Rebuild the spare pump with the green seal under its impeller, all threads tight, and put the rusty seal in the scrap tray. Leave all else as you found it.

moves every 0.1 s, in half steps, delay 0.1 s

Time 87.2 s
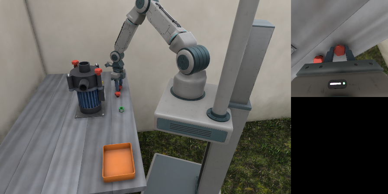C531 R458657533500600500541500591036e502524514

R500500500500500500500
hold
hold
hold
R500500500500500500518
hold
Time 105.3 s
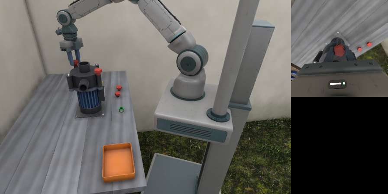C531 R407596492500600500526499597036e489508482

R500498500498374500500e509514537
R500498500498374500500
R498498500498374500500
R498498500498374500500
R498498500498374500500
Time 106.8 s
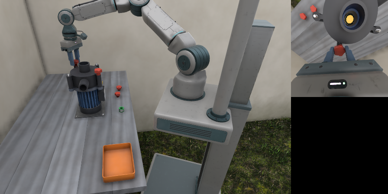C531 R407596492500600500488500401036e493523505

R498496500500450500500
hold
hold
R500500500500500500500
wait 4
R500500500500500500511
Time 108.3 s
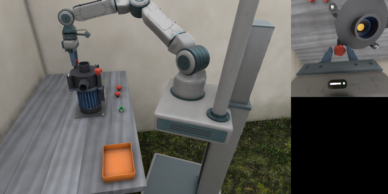C531 R407596492500600500499500400047e493523505

R500496498500624500500
R500500498500626500500e498476476
R502500500500626500500
R500500502500626500500
R500500500500626500500
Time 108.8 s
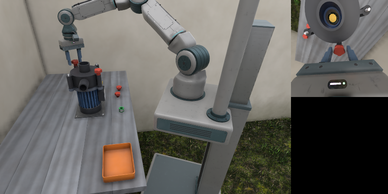C531 R407596492500600500412500452047e493516498

R500500500500626498500
R500500502500626498500e496484474
R500500500500626500500
R502500500500626500500
R502500500500626498500
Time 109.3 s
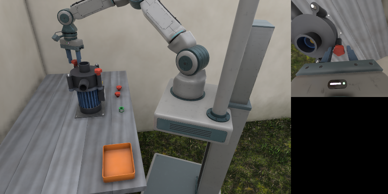C531 R407596492500600500417500556047e491511490

R500500500500624498500
R500500500500624500500
R500500500500626500500e496488472
R502500500500626500500
R500500500500626498500
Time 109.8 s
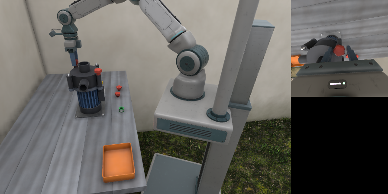C531 R407596492500600500512500599047e490508483

R500500500500626498500
R500500500500626500500
R502500500502626500500
R502500500500626500500e494494473
R500500498500604500500
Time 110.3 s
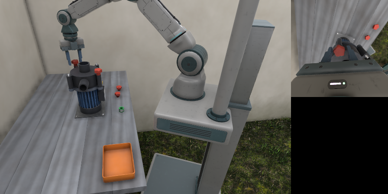C531 R407596492500600500594500535047e488506474

R500500502500558500500
R500498500500518500480
hold
hold
hold
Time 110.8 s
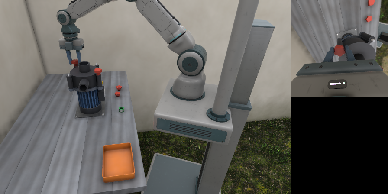C531 R407596492500600500600500499036e487506473

R502500500500478500500
R502500500500432500500
R500500500500392500500
R500500500500376500500
R500500500500374500500
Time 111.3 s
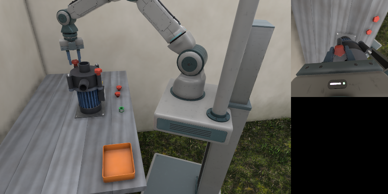C531 R407596492500600500582500557036e488506477

R500500500500374500500e509510537
R500500500500374500500
R500498500498374500500
R500498500500374500500
R500498500500374500500
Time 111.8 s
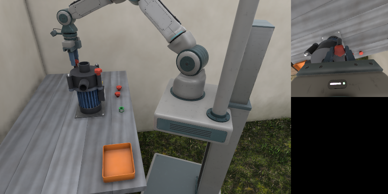C531 R407596492500600501487500599036e490509485

R500498500498374500500
R500498500498374500500
R500498500498374500500e507518537
R500498500498374500500
R498498500498374500500
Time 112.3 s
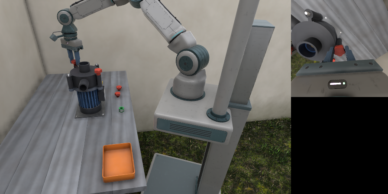C531 R407596492500600500406500534036e492513493

R498498500498374500500
R498498500498374500500e506526534
R498496500498374500500
R498496500498374500500
R498496500500374502500
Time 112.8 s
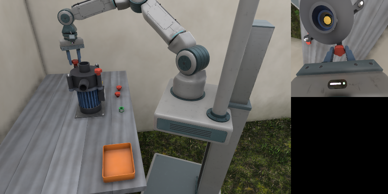C531 R407596492501600500427500432036e493518500

R498496500500374502500
R498496500500374502500e503530530
R498496500499396502500
R498496500499440502500
hold
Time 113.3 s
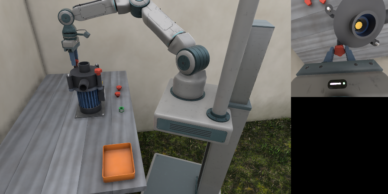C531 R407596492501600500508500400036e493524506

hold
hold
R500500500500500500500
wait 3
R500500500500500500511
hold
hold
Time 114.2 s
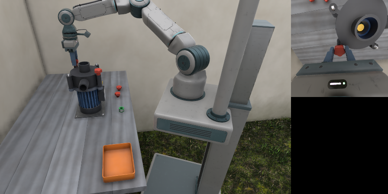C531 R407596492501600500510500401047e493524506

hold
R500500500500516500500
R498498500500560500500
R498496500500602500500
R500496498500622500500
R500500498500626500500e501476477
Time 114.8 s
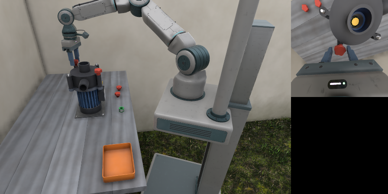C531 R407595492500600500464500407047e493520502

R500500500500626500500
R500500500500626500500
R502500500500626500500
R502500500500626500500
R500500500500626500500e496484474
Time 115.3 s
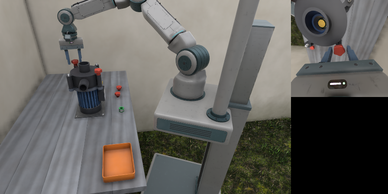C531 R407595492500600500401500490047e492514495

R500500500500626498500
R500500500500626498500
R500500500500626500500
R502500500500626500500
R502500500500626500500
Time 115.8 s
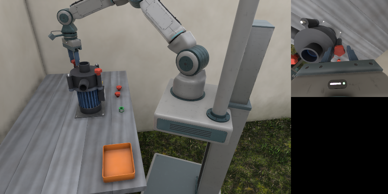C531 R407595492500600500445500584047e491510488

R500500502500626498500
R500500500500626498500e492490473
R500500500500626500500
R502500500500624500500
R502500500500624500500
